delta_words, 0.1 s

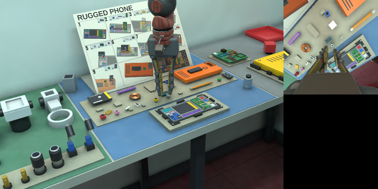R 48 496 929, 1 100 0, 99 -1 -17, 19. Camera 545, -3 48 87, 100 6 0

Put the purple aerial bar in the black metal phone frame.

R left 54 away 26 cw 19
